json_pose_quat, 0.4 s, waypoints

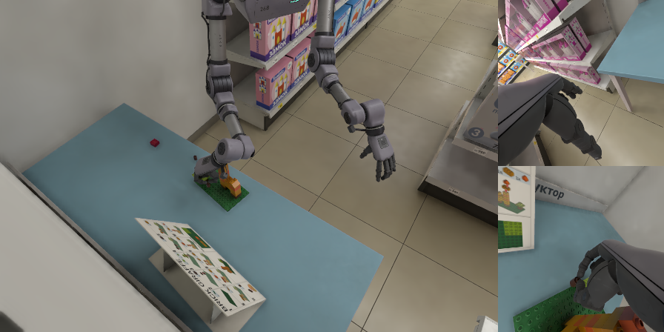R 398 -457 118, 0 0 -100, -50 -87 0, 0, tips 15 35 109, 21 53 110, 5 45 63, -12 42 56, -28 39 52. L 621 140 163, 0 0 -100, -100 0 0, 96, tips 15 12 123, 26 -105 124, 5 -106 125, -16 -106 122, -40 -102 103. Base. Camera 1126 -543 1121, -58 21 -79, 39 92 -4
{"right": {"position": [0.398, -0.457, 0.118], "rotation": [0.001, -0.966, 0.258, 0.003], "gripper": 0.000, "thumb": [0.015, 0.035, 0.109], "index": [0.021, 0.053, 0.110], "middle": [0.005, 0.045, 0.063], "ring": [-0.012, 0.042, 0.056], "little": [-0.028, 0.039, 0.052]}, "left": {"position": [0.621, 0.140, 0.163], "rotation": [0.000, 0.707, -0.707, 0.000], "gripper": 0.096, "thumb": [0.015, 0.012, 0.123], "index": [0.026, -0.105, 0.124], "middle": [0.005, -0.106, 0.125], "ring": [-0.016, -0.106, 0.122], "little": [-0.040, -0.102, 0.103]}, "base": [0.000, 0.000, 0.000]}

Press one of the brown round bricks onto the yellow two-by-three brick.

{"right": {"position": [0.396, -0.446, 0.194], "rotation": [0.001, -0.982, 0.190, 0.004], "thumb": [0.017, 0.042, 0.106], "index": [0.021, 0.046, 0.106], "little": [-0.027, 0.039, 0.052]}, "left": {"position": [0.621, 0.140, 0.162]}}
